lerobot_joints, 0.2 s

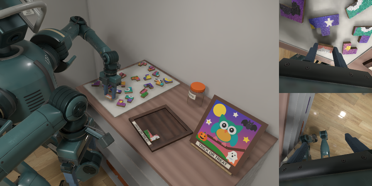R joints 116 58 -94 122 -69 98 -115, 354 -219 251, 0 0 -100, 0 -100 0, 110. L joints 100 101 -122 138 -99 74 102, 233 337 34, -6 -14 -99, 91 -42 1, 44. Torso joints 297. Base. Camera 566 -532 756, -15 78 -61, 98 20 1
{"right_j1.pos": 116.0, "right_j2.pos": 57.9, "right_j3.pos": -93.9, "right_j4.pos": 122.3, "right_j5.pos": -68.6, "right_j6.pos": 97.8, "right_j7.pos": -114.6, "right_grip.pos": 100, "left_j1.pos": 99.6, "left_j2.pos": 101.4, "left_j3.pos": -121.7, "left_j4.pos": 138.1, "left_j5.pos": -99.4, "left_j6.pos": 74.3, "left_j7.pos": 102.3, "left_grip.pos": 40, "t1.pos": 297.1, "forward.pos": 0.0, "left.pos": 0.0, "turn_left.pos": 0.0}

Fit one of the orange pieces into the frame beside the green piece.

{"right_j1.pos": 116.0, "right_j2.pos": 57.9, "right_j3.pos": -94.0, "right_j4.pos": 122.3, "right_j5.pos": -68.6, "right_j6.pos": 97.7, "right_j7.pos": -114.6, "right_grip.pos": 100, "left_j1.pos": 100.4, "left_j2.pos": 98.9, "left_j3.pos": -119.8, "left_j4.pos": 138.3, "left_j5.pos": -97.1, "left_j6.pos": 76.1, "left_j7.pos": 101.6, "left_grip.pos": 37, "t1.pos": 297.1, "forward.pos": 0.1, "left.pos": 0.0, "turn_left.pos": 0.0}
